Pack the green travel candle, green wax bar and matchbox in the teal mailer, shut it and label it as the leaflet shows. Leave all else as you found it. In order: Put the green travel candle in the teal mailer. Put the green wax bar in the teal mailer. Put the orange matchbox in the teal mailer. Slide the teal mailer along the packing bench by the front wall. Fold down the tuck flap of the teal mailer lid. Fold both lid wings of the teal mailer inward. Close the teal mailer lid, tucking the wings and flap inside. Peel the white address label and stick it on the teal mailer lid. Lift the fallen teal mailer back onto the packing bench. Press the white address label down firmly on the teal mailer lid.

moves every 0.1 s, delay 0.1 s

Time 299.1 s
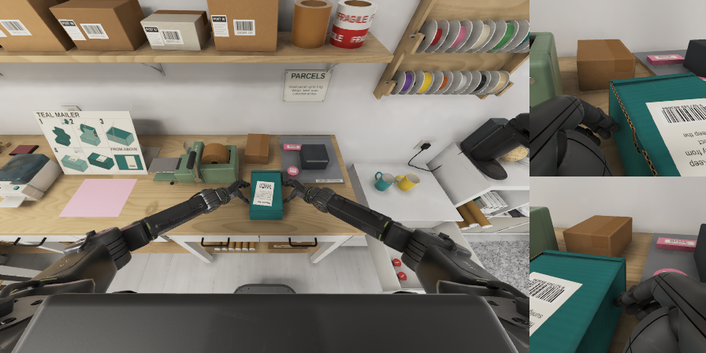C555 R525668347433574502504500600075t516497604i521583606m503586605r490586602l477584588e596605269 L483668347567574504506500400072t512502605i517418606m503417605r489419602l477419589e409605270 E500554

R504451498500501498500t497497501i497503499 L502448498503506504500t502473496i500515500m500509500r500503500l500502501
R499456498499501497500t498498500i498504499 L506458503505511508500t500517498i500493498m500503500r500504500l500509502
R495468498499502495500 L507475509507515510500t499521499i500493498m500505500r500508500l500511502e495471530
R491481498499502493500 L508489513508518512500t499514500i500499499m500509500r500511500l500511501
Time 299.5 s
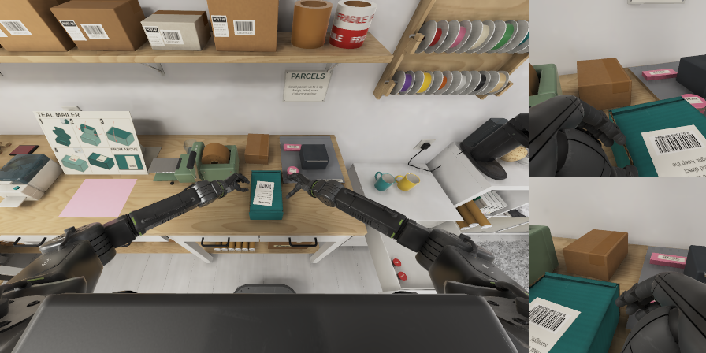C554 R526655347434575503504500600079t513493604i518585605m503586605r490586602l477584588e602601268 L483654347564577503501503400031t514474605i517433607m503427605r489423602l477423591e403599272 E500554

R487490498499503490500e491505506 L507497515509519513500t500495499i500508499m500512500r500511500l500511500
R485496497499503489500 L508499515510520514500t500489500i500511500m500512500r500512500l500510500
R484498496499504488500 L508500515510520514500t500489500i500511500m500505500r500511500l500504500
R483499496499504488500 L508499515510520514500t500496500i500510500m500505500r500506500l500504500
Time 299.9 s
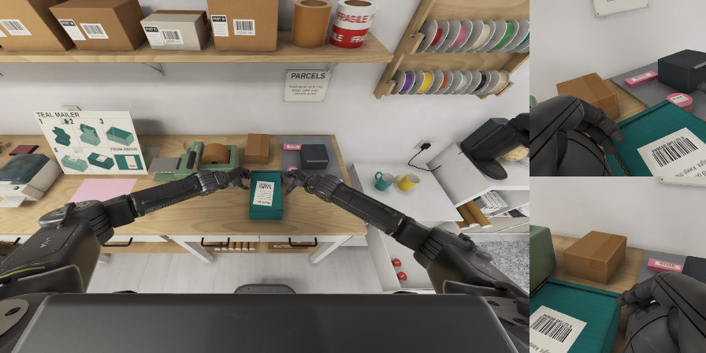C555 R524650347440580503507501600080t513493604i518586605m503586605r490586602l477584588e600602269 L485652350555584499483510402040t513487605i517433605m503437605r489435602l477437592e404591282 E500554

R484500496498504487500t500499500 L508499515510520514500t500496500i500506500m500503500r500504500
R484500497498504487500 L508500515510519514500t500493498i500504499m500503499
R488500497499503490500 L505500512507514511500t502480494i500509497m500506498
L502499507504508507500t500497499i500503499m500501499
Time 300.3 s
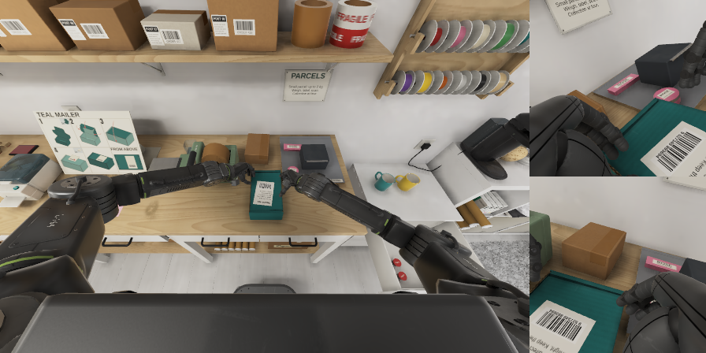C555 R519650346452587504511501599080t513493604i518586605m503586605r490586602l477584588e595605272 L488652355542591498460516410024t513479605i517443606m504443605r489443603l477442592e410581293 E500554

R497500498 Lt501493498i500505499m500502500
Lt499510503i500495502m500498501
L501499498
hold
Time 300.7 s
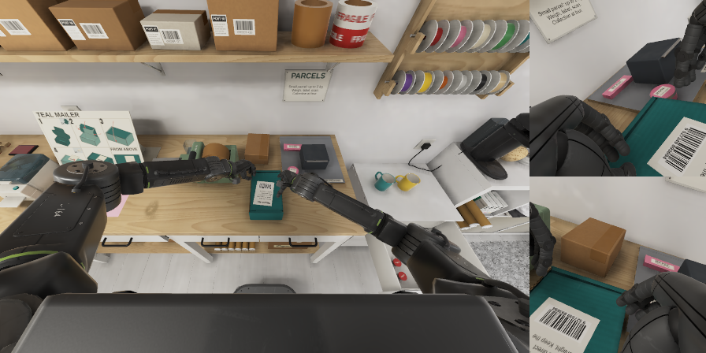C555 R517651345458591505513501599080t513493604i518586605m503586605r490586602l477584588e592606273 L488652358534594499450517415010t513469602i517449604m503446604r489444603l477442592e412577297 E500554

hold
R498500499500501498500 L501499500501502501500
R494500498499502495500 L502499502502504503500
R490500497499503492500 L504500505504508506500
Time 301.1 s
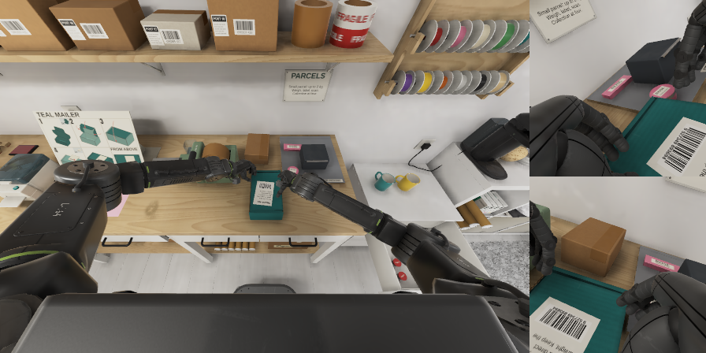C555 R517651345458591505514501599080t513493604i518586605m503586605r490586602l477584588e592606273 L488652358534594499450517415020t513477604i517444606m503445605r489444603l477442592e413577297 E500554

R486500497499503490500 L505501508506512509500
R484500497499503488500 L507501511508516511500
R484501497498504488500 L507500513509518513500
R485501497498504488500 L508499515510519514500
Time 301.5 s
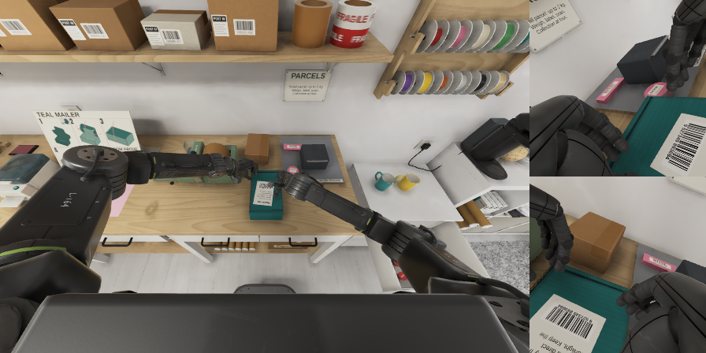C555 R514651345467594505517501599080t513493604i518586605m503586605r490586602l477584588e587607275 L490653360527596500440517422020t513477604i517444606m503445605r489444603l477442592e419570303 E500554

R485501497498504488500 L507499515510520515500
R484501497498504487500 L507499515510520515500e550478515
R483501497498504487500e472496519 L508499515510520515500e542489509
R476499495499502489500e479471541 L507500512509518513500e531499505
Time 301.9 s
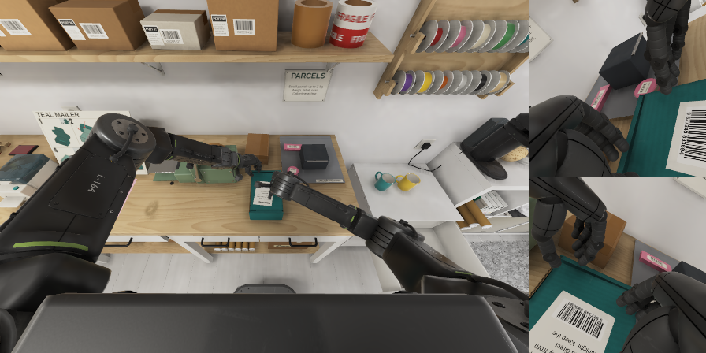C555 R509652344480598504521501598080t513493604i518586605m503586605r490586602l477584588e578609279 L492654365513599506422514439020t513477604i517444606m503445605r489444603l477442592e434560310 E500554

R482500496499502490500e487441561 L506502509507514511500e523504503
R489501498499503490500e487433562 L504503507506511508500e517506501
R494503498498504490500e478435553 L503507504504507505500e512510500
R494503498497505489500e466440544 L502510502502504503500e509514498
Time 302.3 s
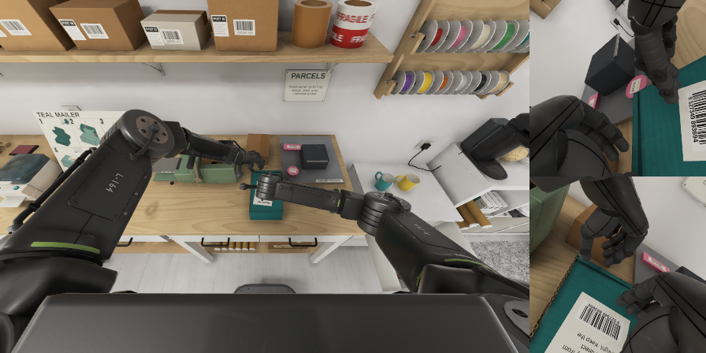C555 R503653343491600503523499597080t513493604i518586605m503586605r490586602l477584588e572597294 L493654369502599513412508454020t513477604i517444606m503445605r489444603l477442592e442560311 E500554

R495503499498504490500e465452532 L501512499
R497506500499503492500e470467520 L500513498501501501500
R499509501e480485509 L500511498
R500512500e488498502
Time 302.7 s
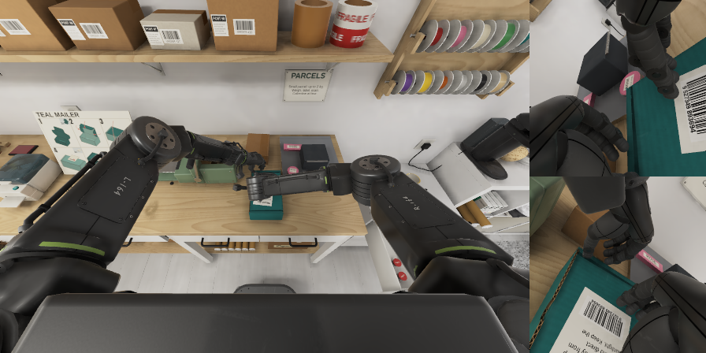C555 R501654342501600502527498596080t513493604i518586605m503586605r490586602l477584588e563581305 L494657370500599515410507457020t513477604i517444606m503445605r489444603l477442592e444563310 E500554

R501514499e492504499
R500514499
R500511500
hold
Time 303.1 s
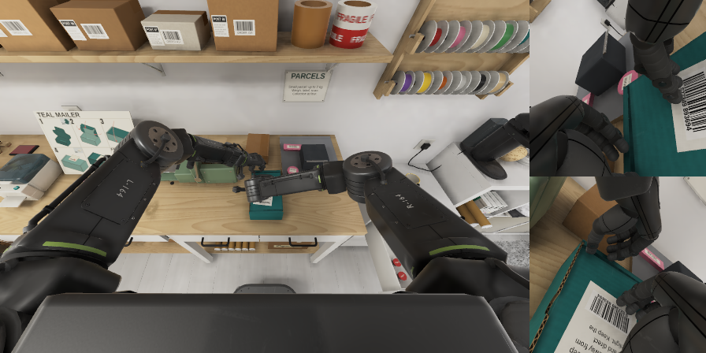C554 R501658343504600501528498596080t513493604i518586605m503586605r490586602l477584588e560581306 L494659371500599516410507458020t513477604i517445605m503445605r489444603l477442592e445565311 E500554

hold
Li501498500
Rm501500501
Rt500501500 Li501498501
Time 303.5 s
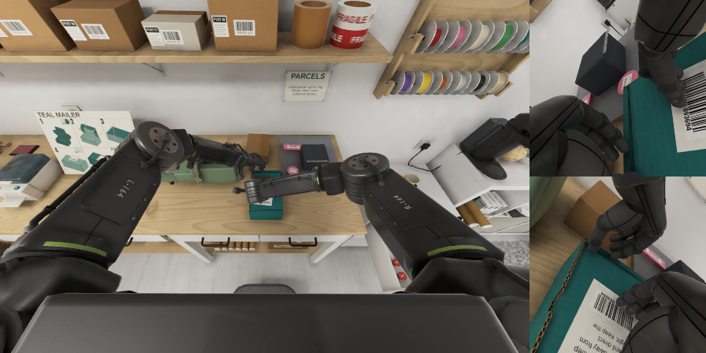C554 R501659344504600502528497596080t513492604i518586605m503585605r490586602l477584588e559581306 L494659371500599516410507458020t513477604i518445604m503445605r489444603l477442592e445565311 E500554

hold
R500503499499498500500
R501503499499495500500
R501503499499491501500
R501503500499487501500m502500501 Li501497501
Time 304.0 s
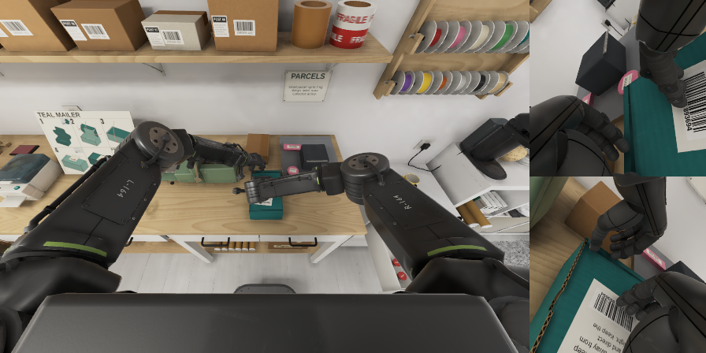C554 R501659344504600502527497596080t513493604i518586605m502586605r490586602l477584588e559581306 L494659371500599516410507458020t513477604i518445605m503445605r489444603l477442592e445565311 E500554

R501503500498485501500
R501503499498484500500
R501503499498484500500t498501500 Li500497501
R501503499498484500500m503500500
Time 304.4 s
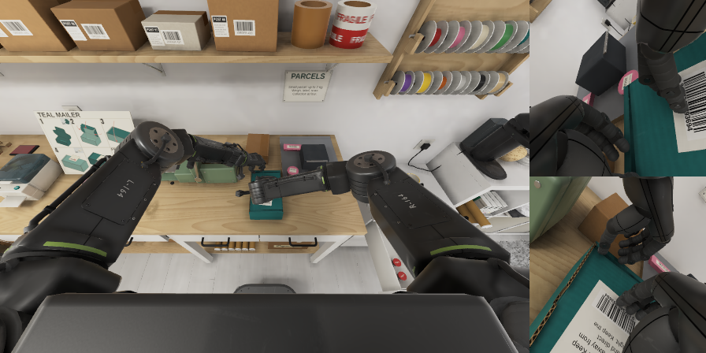C554 R502659344504600502513497599080t514493604i518586605m502586605r490586602l477584588e562580306 L494659371500599516410507458020t513477604i518445605m503445605r489444603l477442592e445565311 E500554

R500503499498485501500t498501500 Li500496501
R501502499498488501500m503499501e507494502
R501502498499491501500m502498501
hold
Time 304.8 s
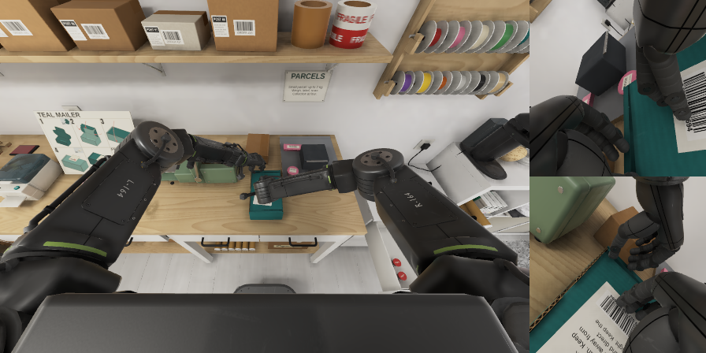C554 R502660344504600502498498600080t513493604i518586605m504587605r490586602l477584588e565578306 L494659371501599516410507458020t513477604i518445605m503445605r489444603l477442592e445565311 E500554

hold
Rt499501500m501497501
Rt499502500 Li501495501
Rt499503500m501496501
Rt499504500
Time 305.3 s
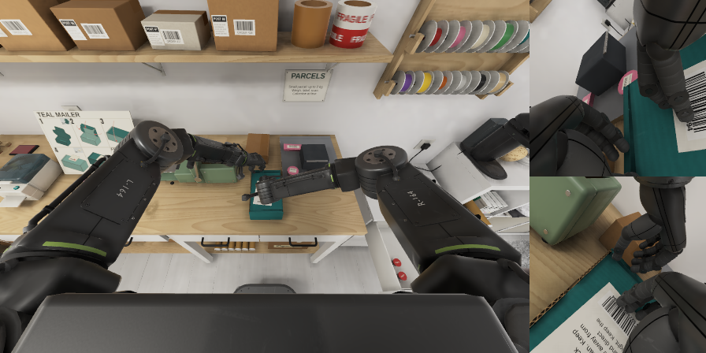C554 R502659343503600502494498600080t513494604i518586605m504588605r490586602l477584588e566577307 L494658371500599516410507458020t513477604i518445605m503445605r489444603l477442592e445565311 E500554

R500498500m501495501 Li500495502
R500492499
R500486496501499500500m500495501
R499483491503499501500t500497501m499499500
R498484482508498502500t501496500m499502499
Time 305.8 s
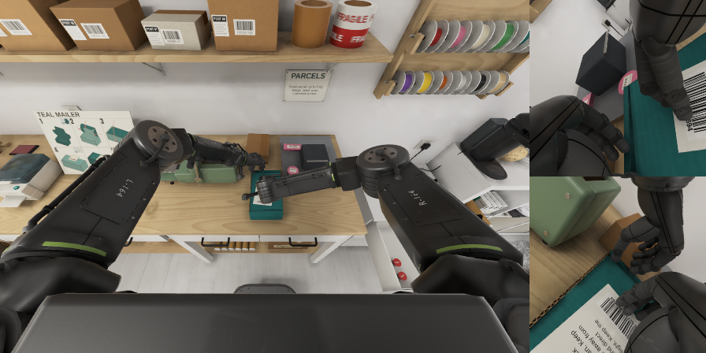C554 R502658343503600502493499600075t512497604i518586605m505584606r490586602l477584588e567576307 L494658371501599516410507458020t513477604i517445606m503445605r489444603l477442592e444565311 E500554

R496488472512497503500m499503499e508503497
R496491468514496504500e506507496 Li501494501
R496494470513497504500t500499500
R497497478509498503500
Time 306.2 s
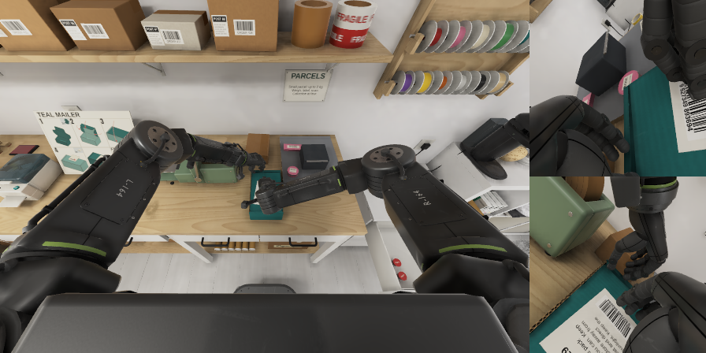C554 R501653336501599512491488599079t513494604i518586605m504585605r490586602l477584588e570576306 L494658371501599516410507458020t513477604i517445606m503445605r489444603l477442592e444565311 E500554

R498498488505499502500
hold
R500500498
hold
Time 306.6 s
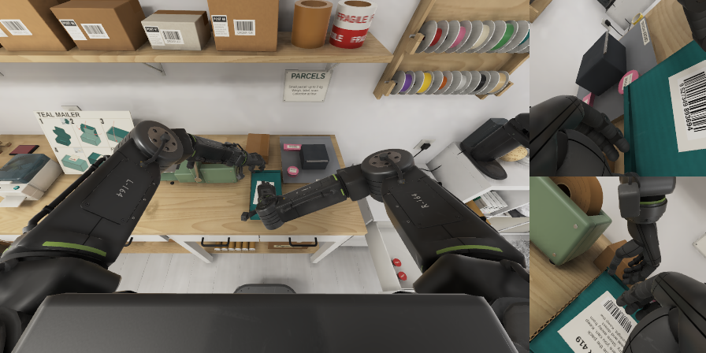C554 R500652332498598520489480597080t513493604i518586605m504585605r490586602l477584588e570578305 L494658371501599516410507458020t513477604i518445606m503445605r489444603l477442592e444565311 E500554

Li500494500
hold
hold
hold
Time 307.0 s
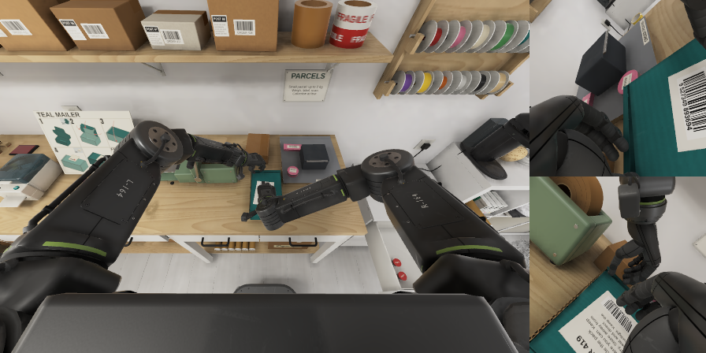C554 R500652331497598520489480597080t513493604i518586605m504585605r490586602l477584588e570579305 L494659371500599516410507458020t513477604i518444605m503445605r489444603l477442592e445565311 E500554

R501500499 Li501494502
hold
hold
R501501500
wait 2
Li500494502
hold
Ri499501500m500492500r500497500
Rt500498499i497502499m500472493r500480498l501491503
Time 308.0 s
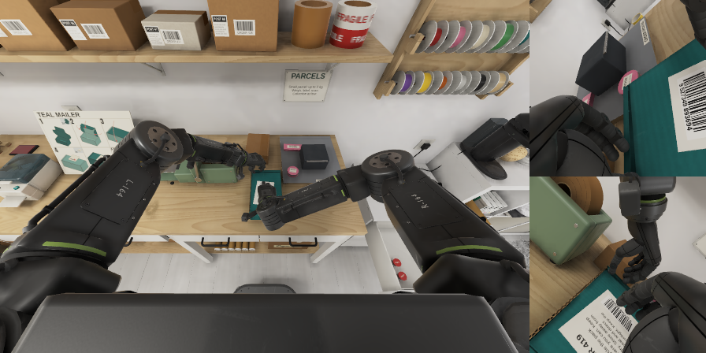C554 R500653331497598520489480597080t513493604i518586605m504585605r490586602l477584588e571579305 L494658371501599516410507458020t513477604i517445605m503445605r489444603l477442592e444565311 E500554

Rt500497499i496502499m501456474r501454481l503466501
Rt500497499i496502499m502462462r502452460l506450481
Rr501471457l504460461
Rm501494484r500492473l502483462
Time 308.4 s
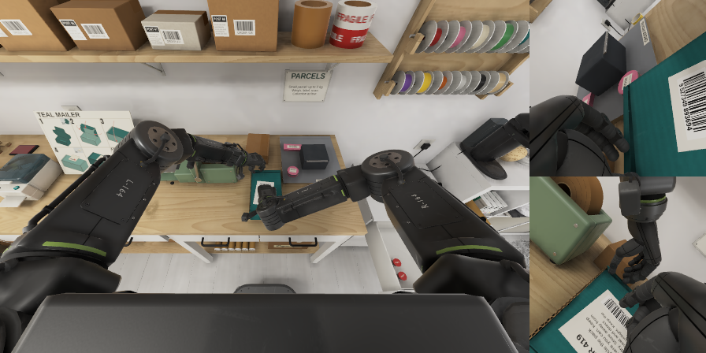C554 R500653331497598520489480597060t512490603i513587604m505539575r491536574l482539581e571579305 L494658371501599516410507458020t513477604i517445605m503445605r489444603l477442592e444565311 E500554

Rm500498494r500500490l500498481
Rm500500495l500501494
Rm500500497r501500498l500501497
hold
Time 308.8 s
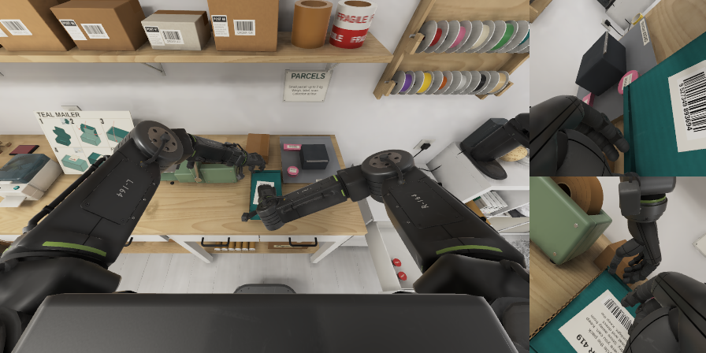C554 R500653331497598520489480597060t512490603i513589604m505537563r491534557l482532552e571579305 L494658371501599516410507458020t513477604i517445605m503445605r489444603l477442592e445565311 E500554

hold
Rt500505501i500498500 Li501493501
Rt500510499i500493501
Rt500513494i500489495
Rt500514488i500485489
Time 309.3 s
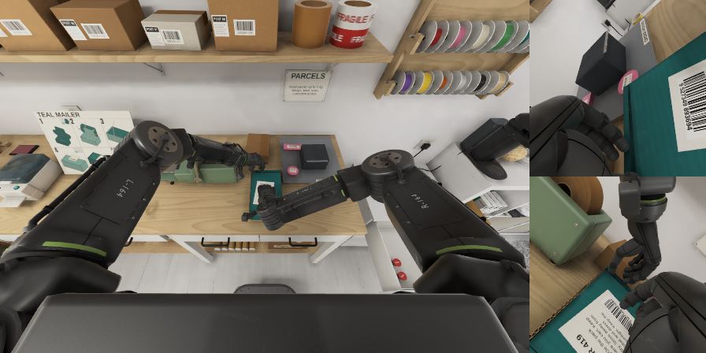C554 R500653331497598520489480597050t512497603i513583605m505537563r492534555l482533550e571579305 L494658371501599516410507458020t513477604i518444605m503445605r489444603l477442592e445565311 E500554

Rt500511488i500488487
Rt501511492i501490491
Rt501503498i500501500
Rt500506499i500495499m500500498r500500499l501500499
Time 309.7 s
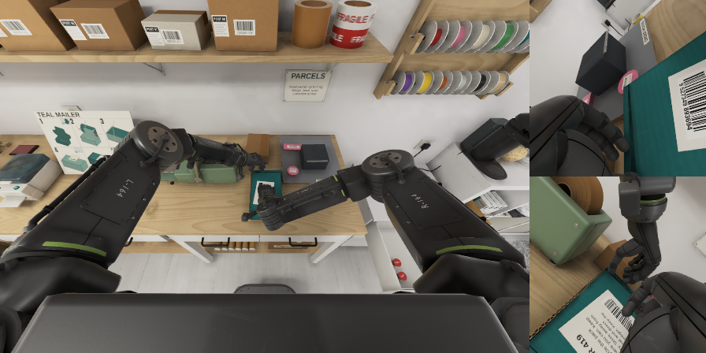C554 R500653331497598520489480597027t513512591i513567592m505537563r492534555l482533550e571579305 L494658371501599516410507458020t513477604i518444605m503445605r489444603l477442592e445565311 E500554

Rt500498499m500500499r499500500l501500500
Rt500500499i500498498
Rt501502500i501498500m500500501r500500501
Rt500507499i501493498m500500499r500500499l500500499
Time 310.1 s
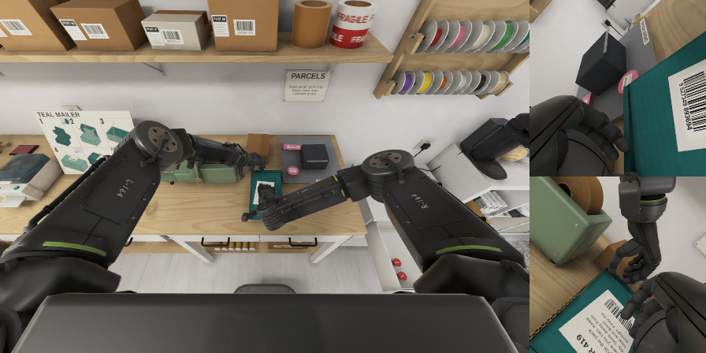C554 R500653331497598520489480597025t513513591i513564591m505537562r491534555l482533550e571579305 L494658371501599516410507458020t513477604i518444605m503445605r489444603l477442592e445565311 E500554

Rt500500499i500499500m500500501r501500500l500500501
Rt500501499i500498499l500501500
Rt500499500i499503501m500500501r500500501l500500501
Rt501501501
Ri500501501
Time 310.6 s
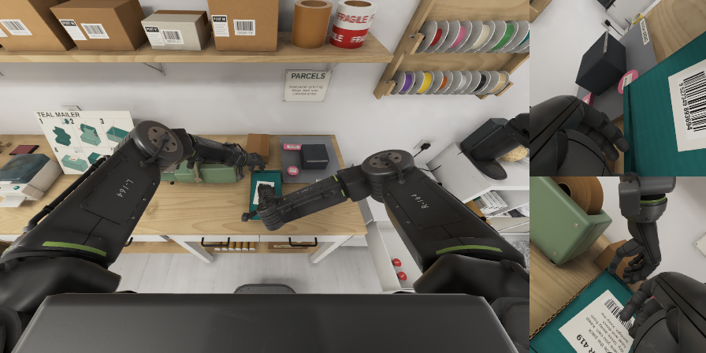C554 R500653331497598520489480597021t513516590i514562591m505537563r492534556l482533550e571579305 L494658371501599516410507458020t513477604i518444605m503445605r489444603l477442592e445565311 E500554

hold
hold
Li500494502
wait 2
R500503500499503500500
R500508501497507500500
R500513502494511500500 Li500493501
R500517502492514500500
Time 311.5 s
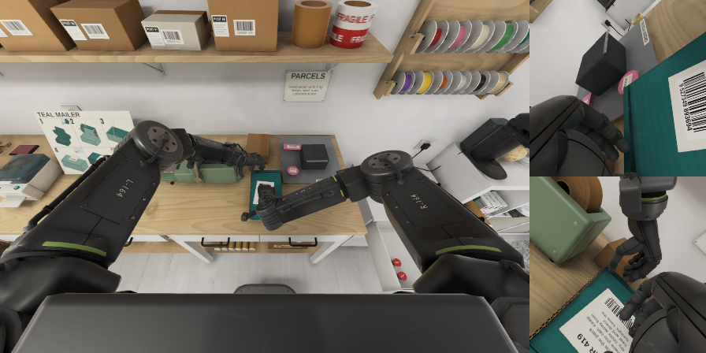C554 R500653331498598520490480598020t514516591i514563592m505537563r492534556l482533551e570580305 L494658371501599516410507458020t513477604i517445606m503445605r489444603l477442592e444565311 E500554

R500517502492513500500 Li501493501
R500514501494510500500
R500511501497506500500e491505499 Li501493501
R501509501
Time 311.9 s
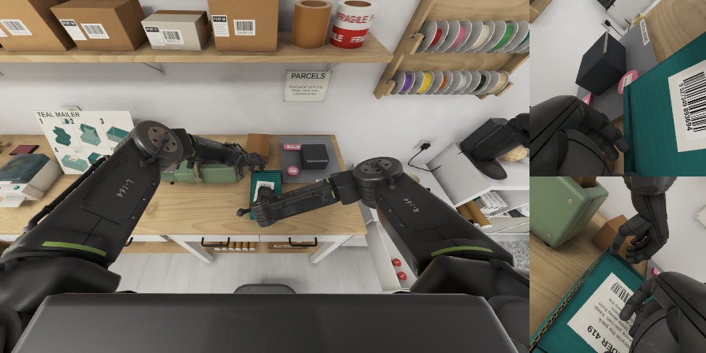C554 R500658332500599512504488599020t514516591i514563592m505537563r492534556l482533551e567583304 L494658371501599516410507458020t513477604i517445606m503445605r489444603l477442592e445565311 E500554

R501509500
R501508500
R500506500
hold
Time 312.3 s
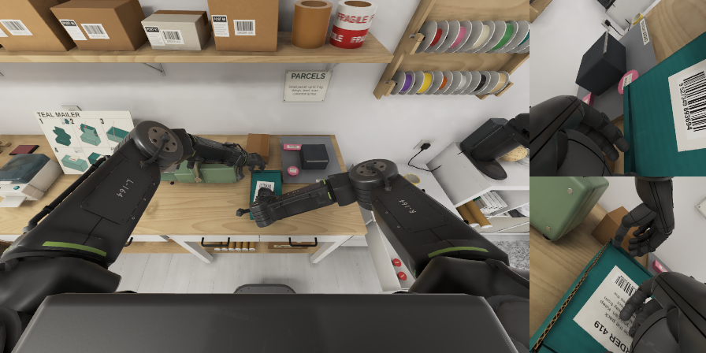C554 R500661332501599511508489599020t514516591i514563592m505537563r492534556l482533551e565585303 L494659371501599516410507458020t513477604i518444605m503445605r489444603l477442592e445565311 E500554

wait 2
R501501501t500499500
R501501503
R502501504
R502501505
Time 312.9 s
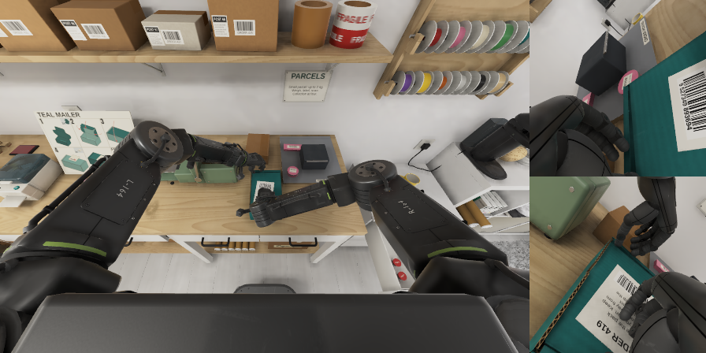C554 R500662332500599510507490599021t514516591i514563592m505537563r492534556l482533551e565585303 L494659371501599516410507458020t513477604i518444605m503445605r489444603l477442592e445565311 E500554

R502501505
R501501505
R501501505t500501500
R501501505
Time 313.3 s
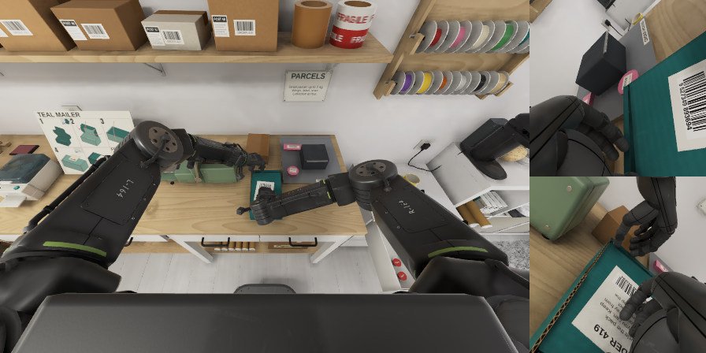C554 R500662334500599510507490599021t514515591i514563592m505537563r492534556l482533551e565585304 L494659371501599516410507458020t513477604i518444605m503445605r489444603l477442592e445565311 E500554

R501501505
R501500505 Li500494501
R502501505
Rt500502499
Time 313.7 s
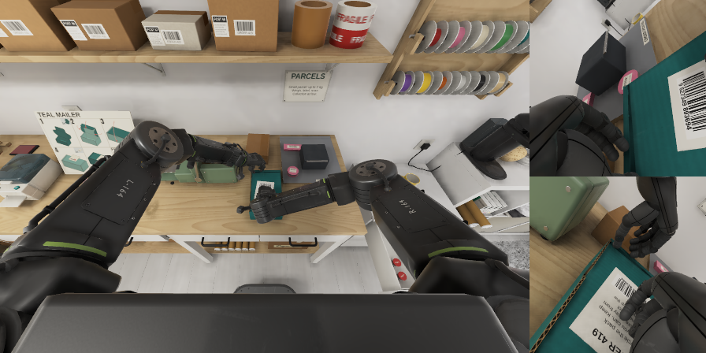C554 R500662335500599510507490599022t514515591i514563592m505537563r492534556l482533551e565585304 L494659371501599516410507458021t513477604i518443606m503445605r489444603l477442592e445565311 E500554

hold
Li501498501
Li501499501
hold
Rt500503500 Li501500500
R501500502 Li501500500
R501499502 Li501501500
R501498502
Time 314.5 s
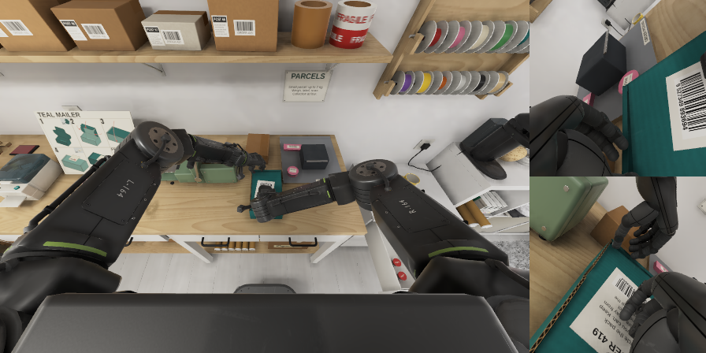C554 R500662336500599510507490599022t514515591i514563592m505537563r492534556l482533551e565585304 L494659371501599516410507458022t513477604i518442606m503445605r489444603l477442592e445565311 E500554

Rt499504499 Li501502500
R501497501
hold
R500497501t500505498 Li500503499
R500497501
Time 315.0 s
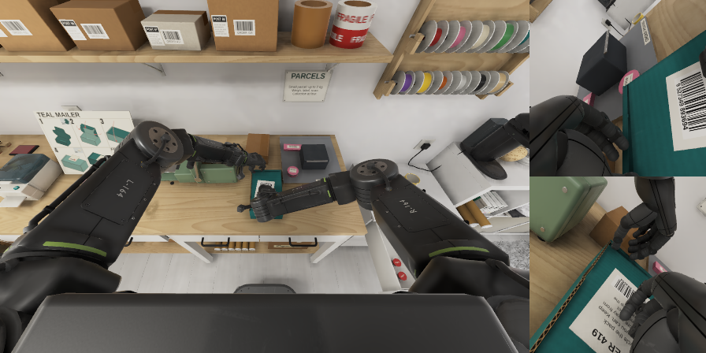C554 R500662336500599510507490599022t513515591i514563592m505537563r492534556l482533551e565584303 L494659371501599516410507458021t513477604i518442606m503445605r489444603l477442592e445565311 E500554

R500497501 Li500503499
Li500503500
Li500503500
Rt500501500
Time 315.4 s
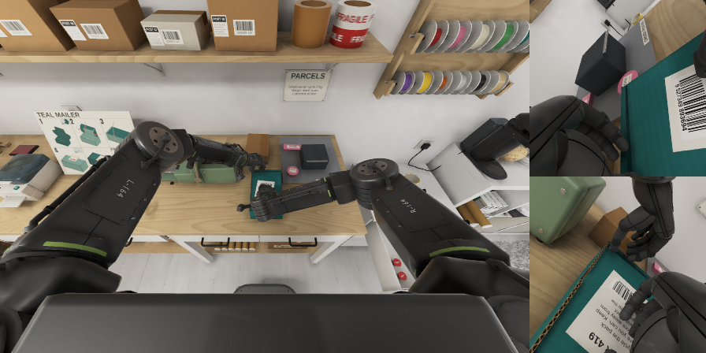C554 R500661336500599511508489599018t514519589i514563592m505537563r492534556l482533551e565584303 L494659371501599516410507458020t513477604i518444605m503445605r489444603l477442592e444565311 E500554

Rt500498501
Rt500497501
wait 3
R499499499
hold
